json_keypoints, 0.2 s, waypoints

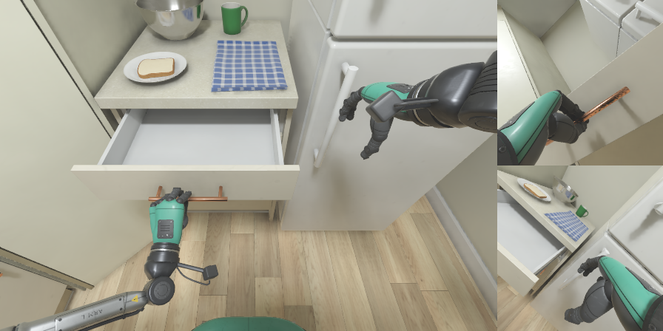R 453 -205 203, 17 2 -99, 97 17 17, 75, tips 15 2 125, 23 91 126, 6 92 125, -10 40 66, -22 39 59. L 444 165 -10, 87 0 -49, -48 -1 -87, 0, tips 16 -43 123, 24 -49 125, 5 -43 120, -10 -43 56, -22 -42 51. Base. Head 0 44. Camera 134 0 497, 63 0 -78, 0 -100 0
{"right": {"points": [433.3, -208.2, 321.0, 407.1, -213.3, 194.7, 499.3, -197.1, 210.7], "thumb": [14.7, 1.6, 124.6], "index": [23.3, 91.3, 125.7], "middle": [6.2, 91.9, 125.0], "ring": [-9.9, 40.2, 65.6], "little": [-21.6, 39.5, 59.1]}, "left": {"points": [339.2, 164.8, 48.5, 439.3, 165.1, -18.4, 449.0, 165.3, -0.9], "thumb": [15.9, -42.5, 122.7], "index": [24.1, -49.2, 125.3], "middle": [5.1, -42.5, 120.1], "ring": [-10.4, -42.7, 56.0], "little": [-21.9, -41.8, 51.1]}, "base": [0.0, 0.0, 0.000], "head": [0.000, 0.768]}

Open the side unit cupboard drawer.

{"right": {"points": [432.7, -208.1, 321.3, 406.0, -213.3, 194.9, 499.5, -196.9, 211.2], "thumb": [15.3, 0.7, 124.5], "index": [23.3, 91.4, 125.7], "middle": [6.1, 92.1, 125.0], "little": [-21.4, 39.5, 59.1]}, "left": {"points": [326.6, 166.2, 51.3, 426.0, 165.6, -16.7, 435.9, 165.6, 0.7], "thumb": [19.8, -76.0, 103.8], "index": [17.3, -29.5, 115.5], "middle": [5.1, -36.5, 115.1], "ring": [-10.6, -43.0, 55.8], "little": [-21.3, -41.0, 51.4]}, "base": [-0.5, 0.3, 0.000], "head": [0.000, 0.770]}
